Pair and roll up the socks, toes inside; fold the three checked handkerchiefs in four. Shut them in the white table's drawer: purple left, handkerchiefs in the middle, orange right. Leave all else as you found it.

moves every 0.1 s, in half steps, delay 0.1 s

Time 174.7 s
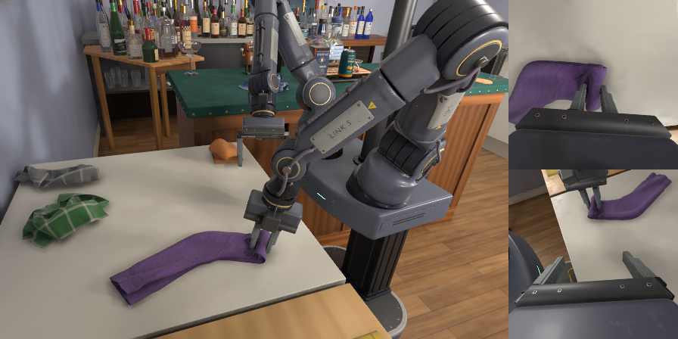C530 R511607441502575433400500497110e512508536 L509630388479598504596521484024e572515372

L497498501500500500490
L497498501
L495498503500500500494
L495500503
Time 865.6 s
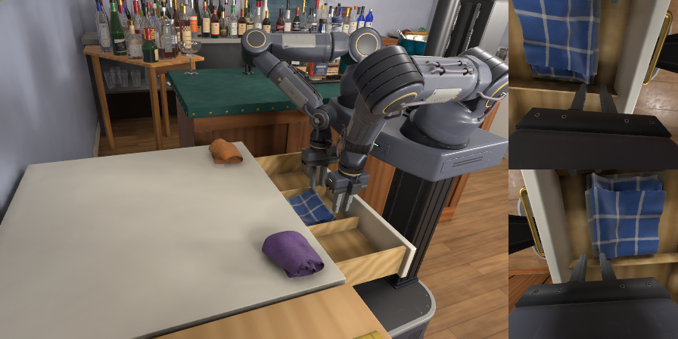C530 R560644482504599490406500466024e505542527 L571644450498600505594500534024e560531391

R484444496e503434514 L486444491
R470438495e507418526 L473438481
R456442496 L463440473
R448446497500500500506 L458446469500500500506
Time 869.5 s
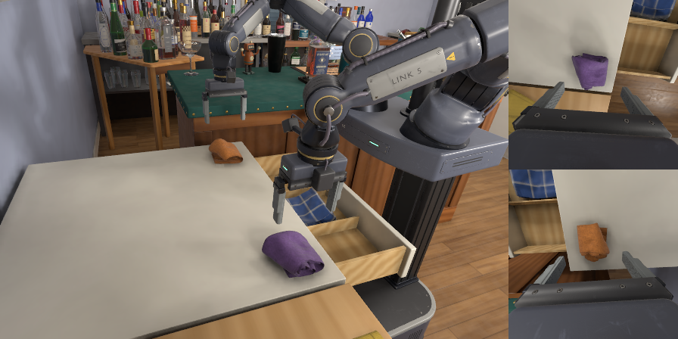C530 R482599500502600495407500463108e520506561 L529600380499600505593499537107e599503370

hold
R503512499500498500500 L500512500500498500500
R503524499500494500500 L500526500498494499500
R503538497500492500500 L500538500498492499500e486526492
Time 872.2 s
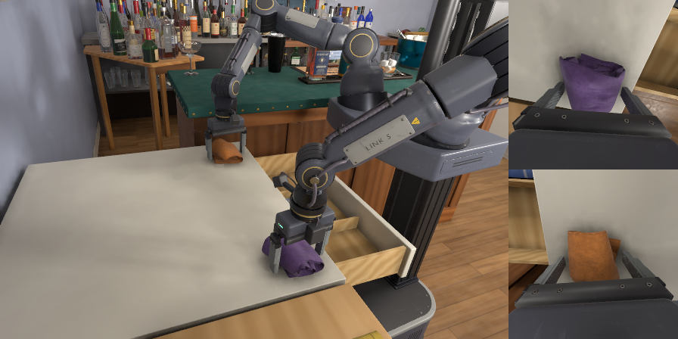C530 R483630499502600497412500453108e511524556 L529630379498600503588500548107e589520367

R502498501500500500488 L502498501500500500489
hold
hold
hold
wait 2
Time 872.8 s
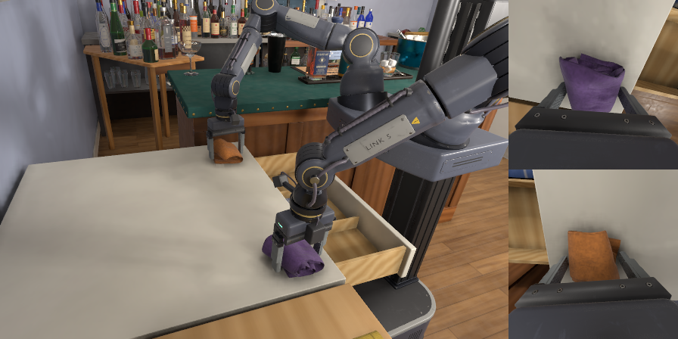C530 R483630499502600497412500453096e511524556 L529630379498600503588500548096e589520367

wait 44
R500498500500500500487 L502500501500500500490
L500500500500500500490
L500498500500500500490
hold
L502498501500500500490
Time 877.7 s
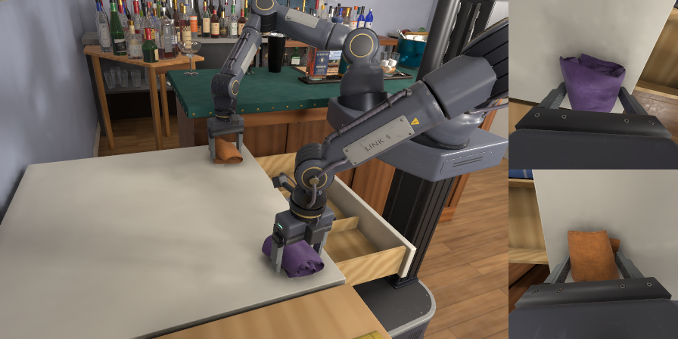C530 R483630499502600497412500453083e511524556 L529630379498600503588500548087e589520367

L502500501500500500495
R502500501
L502498501
R502498501500500500486 L502498501500500500490
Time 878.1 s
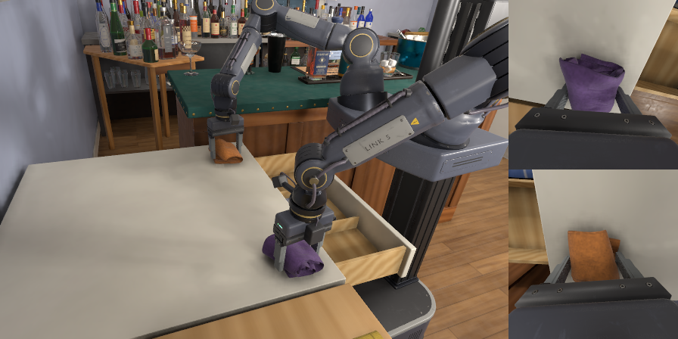C530 R483630499502600497412500453083e511524556 L529630379498600503588500548081e589520367

R502498501 L502498501500500500490
L502498501500500500497
hold
hold
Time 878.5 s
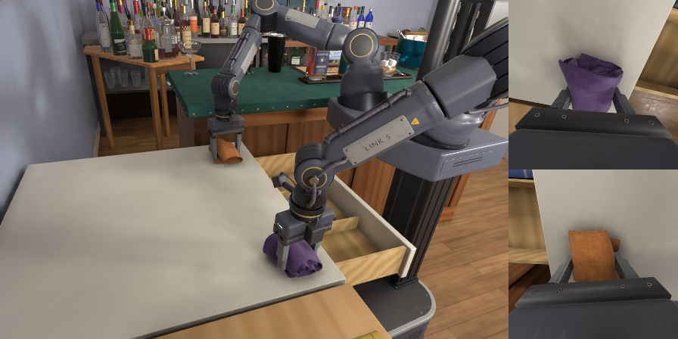C530 R483630499502600497412500453069e511524556 L529630379498600503588500548069e589520367

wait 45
R502498501500500500490 L502500501500500500490
R502498501500500500490 L502500501500500500490
R502498501499500502490 L502498501500500500490
hold
R502500501500500500500 L502498501499500502495
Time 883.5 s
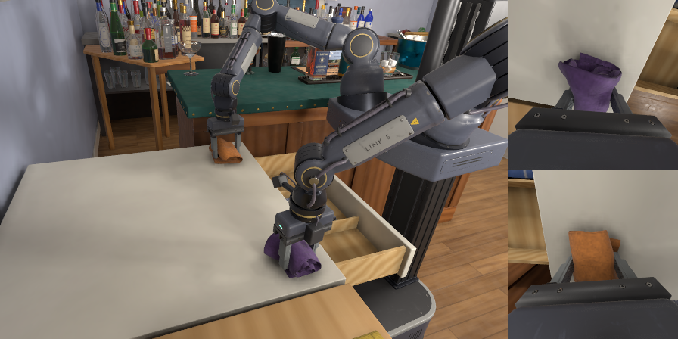C530 R483630499501600497412500453069e511523556 L529630379499600504588500548059e589520367

hold
hold
hold
R502498501500500500494
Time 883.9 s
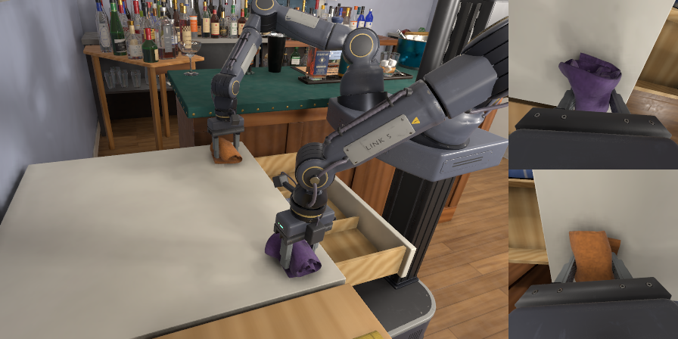C530 R483630499502600497412500453059e511524556 L529630379498600503588500548054e589520367

hold
hold
hold
R502500501500500500490 L502500501500500500490
R502500501500500500490 L502500501500500500490
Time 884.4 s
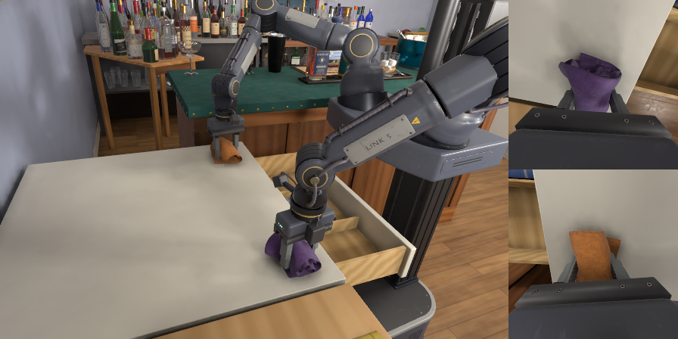C530 R483630499502600497412500453044e511524556 L529630379498600503588500548054e589520367

R502498501500500500497 L500500500500500500490
R500498500 L500498500500500500490
L501498503500500500497
hold
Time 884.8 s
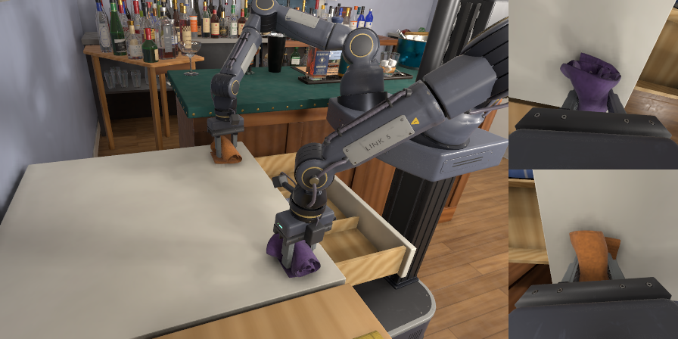C530 R483630499502600497412500453041e511524556 L529630379498600503588500548044e589520367

hold
hold
hold
hold
R502500501499500502490 L502500501500500500490
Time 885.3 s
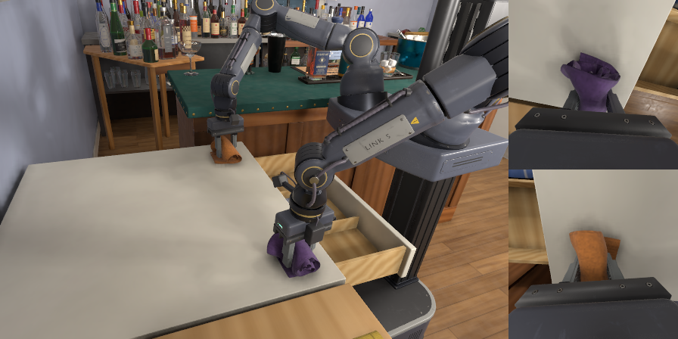C530 R483630499502600497412500453041e511524556 L529630379498600503588500548041e589520367

R502500501499500502490 L502500501500500500490
R502498501500500500490 L502498501500500500490
R502498501 L502498501500500500490
R502498501500500500492
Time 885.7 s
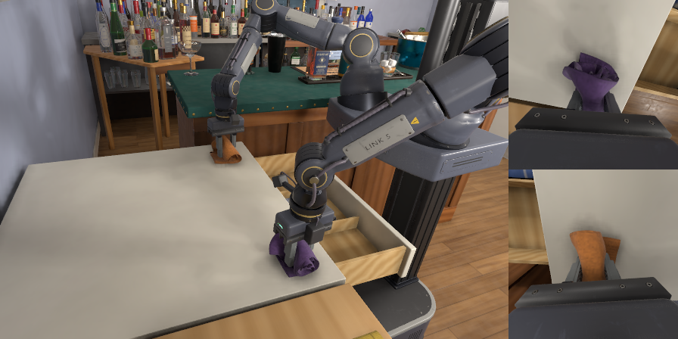C530 R483630499502600497412500453031e511524556 L529630379498600503588500548032e589520367

hold
hold
hold
hold
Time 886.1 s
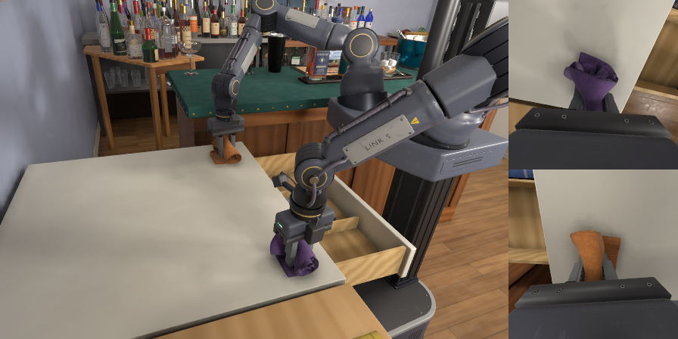C530 R483630499502600497412500453027e511524556 L529630379498600503588500548028e589520367

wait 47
R502500501500500500490 L500500500500500500490
R502500501500500500490
R502500501500500500490
hold
hold
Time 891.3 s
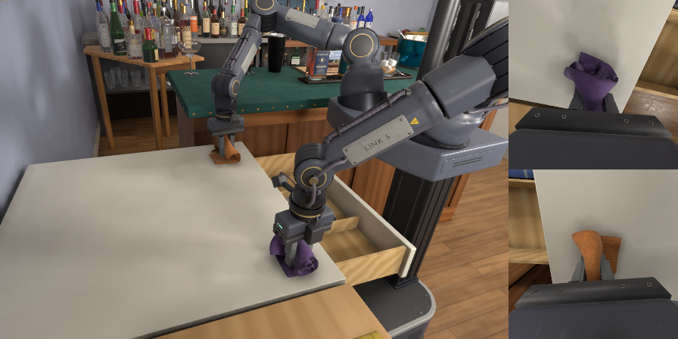C530 R483630499502600497412500453020e511524556 L529630379499600504588500548021e589520367

R500500500
R500500500500500500508e499510504
hold
hold
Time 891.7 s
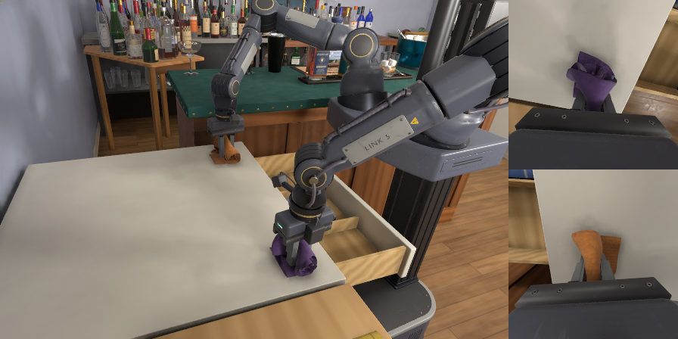C530 R483630499502600497412500453021e511525557 L529630379499600504588500548021e589520367

hold
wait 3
R502494501 L502492501
R502486501 L502486501
R502478501 L502480501
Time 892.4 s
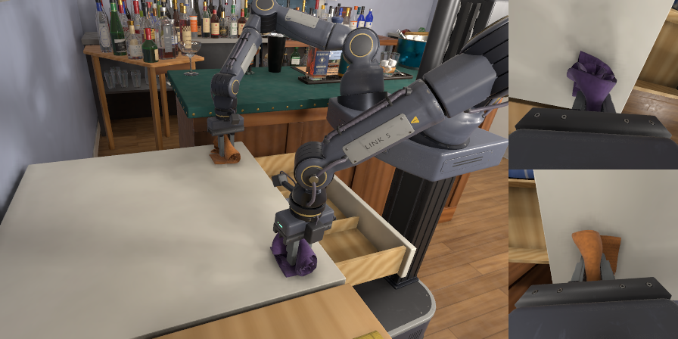C530 R483628499502600497412500453021e511524557 L529628379499600503588500548021e589519367

R502474501 L502474501
R502472501 L502470501e509488499
R502472501 L502472501e509490499
R502478501 L502480501e506492500
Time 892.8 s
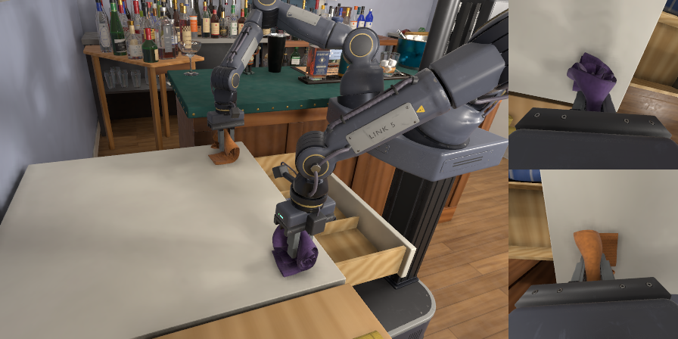C530 R483624499502600497412500453020e512521558 L529623379498600503588500548020e591517367

R502484501 L502484501e504492501
R502492501 Le502496501
hold
hold
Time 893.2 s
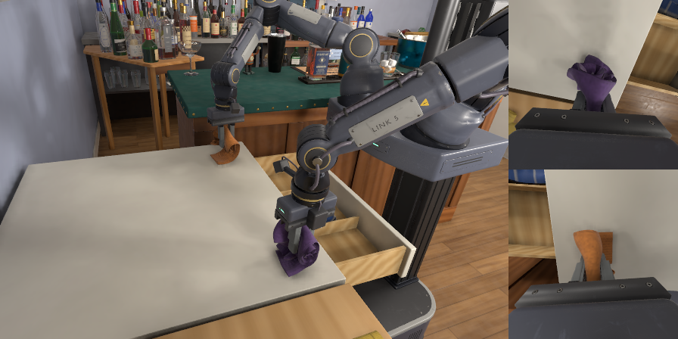C530 R483621499502600497412500453020e513519558 L529621379498600503588500548020e592515368

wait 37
R508490501 L503490503
R514480503 L507480509
R520470503 L511470515
R526466504500502500500 L514466518
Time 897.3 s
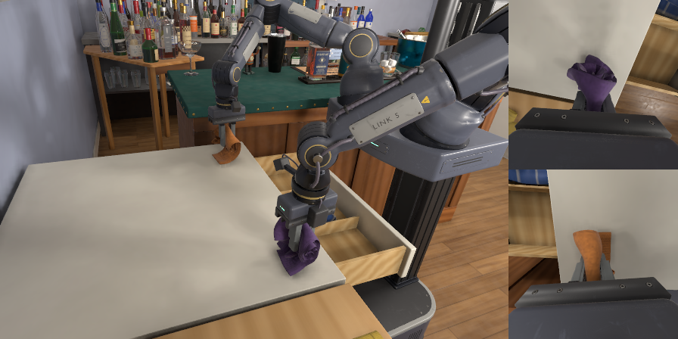C530 R484618500502600497412500453020e515515559 L530619380498600503588500548020e593512368

R530466505 L515466523500502500500
R533470504 L518470526
R535476503500502500500 L521476529500502500500
R540482502 L523480535500502500500
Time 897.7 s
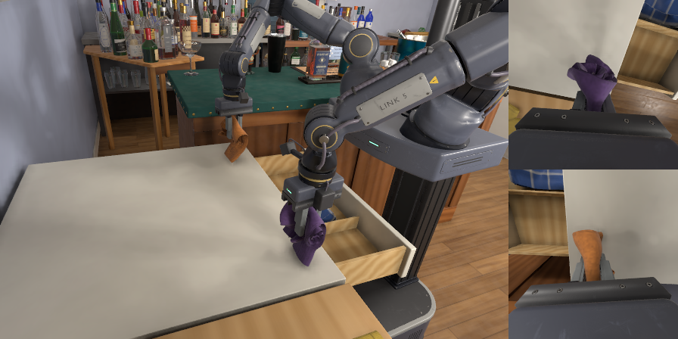C530 R491612500501600497411500454020e518509561 L533612385498600503588500547020e596506370

R545488500500502500500e512484509 L526486540500504500500
R548492499 L529492543500504500500
R548494499500504500500 L530496544500504500500
R546496496 L530498544e502488505
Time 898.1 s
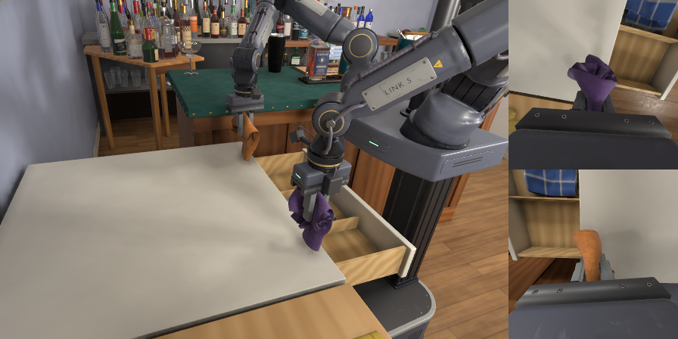C530 R499610500501600497411500455020e521506562 L538610393499600503589500545020e597502372

R546496496 L529496543500504500500e502490505
R546498496501502498500 L529498543
R546500498 L531498542500504500500
R547500501500504500500 L534500541500504500500
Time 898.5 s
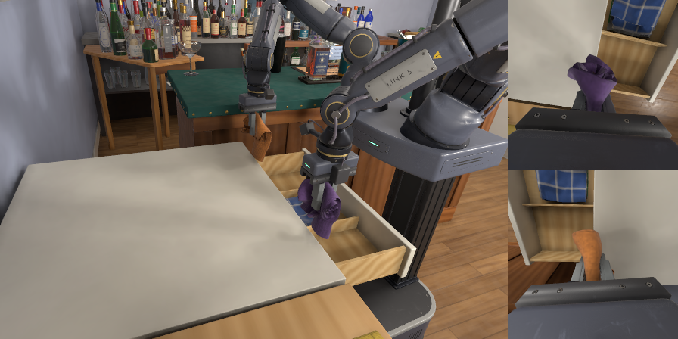C530 R510609499502600497410500457020e522502561 L545609403499600503590500543020e597498375

R544506502 L533508536500504500500
R544516502498504499500 L532516534
R540524502 L530522528502504501500
R535528503500502500500 L527528525
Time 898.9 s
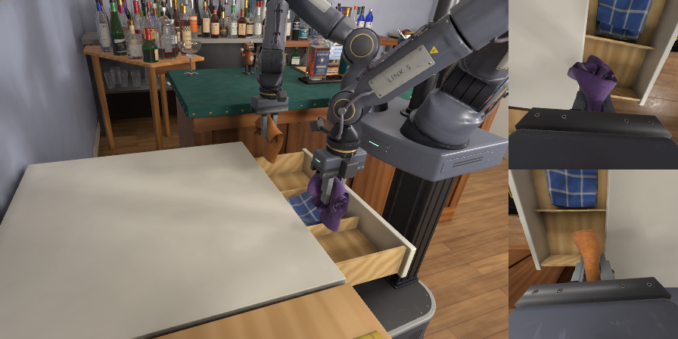C530 R519612500502600497408500460020e522501559 L551612411499600503591500541020e595497376

R527532502500502500500e480526490 L521534519500502500500
R516536502500502500500e479532494 L513538511500502500500
R507540503500502500500e478536491 L508540507
R502538501 L504538501
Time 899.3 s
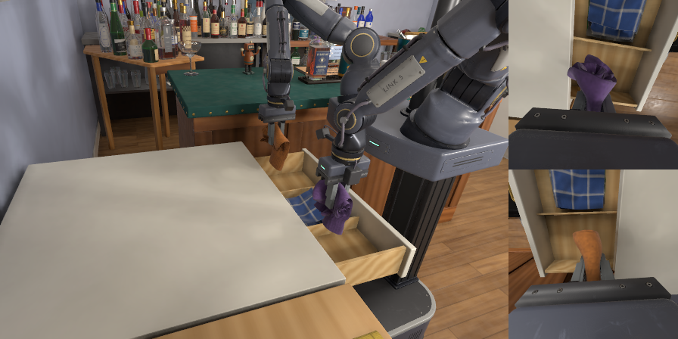C530 R524620500502600497408500461020e518507557 L555620414499600504592500539020e589501376

R502538501 L500536500e479532494
R502536501 L502536501e481534495
R502528501 L502528501e484526496
R502518501 L502518501
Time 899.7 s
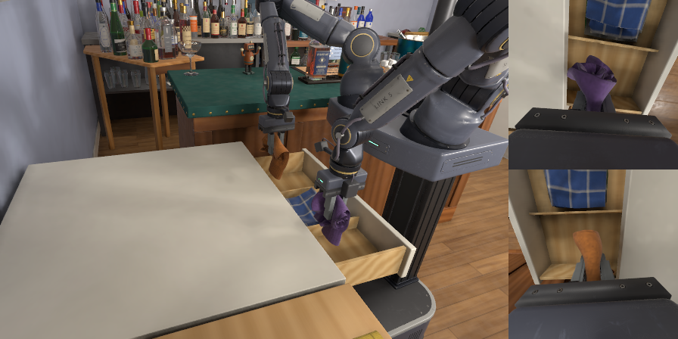C530 R524628500502600497408500461020e514513556 L555628414499600504592500539020e585507375

R502510501 L502510501
hold
hold
hold
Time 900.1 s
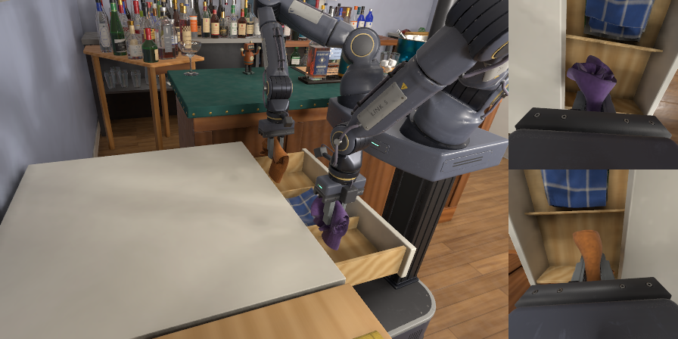C530 R524630500501600497408500461020e514515555 L555630414498600504592500539020e584508375

hold
hold
hold
hold
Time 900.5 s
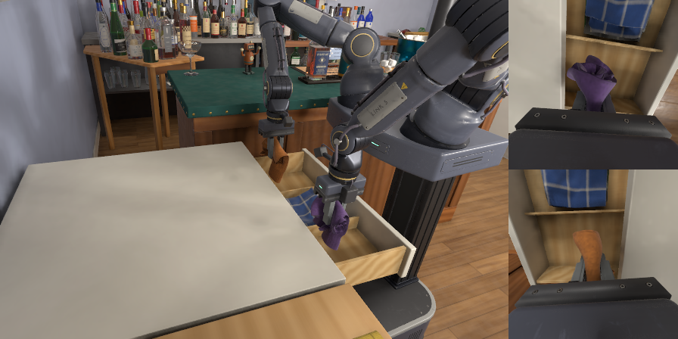C530 R524630500501600497408500461020e514515555 L555630414498600504592500539020e584508375

hold
hold
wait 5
R500506500 L500506500
R500516500 L500516500
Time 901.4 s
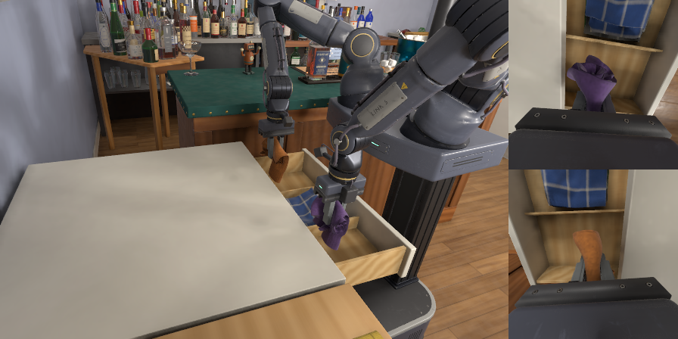C530 R524630500501600497408500461020e513515555 L555630414498600504592500539020e584509375

R498524499 L500524500
R500530500 L501530498
R502532501 L500532500
R504532501 L502532501
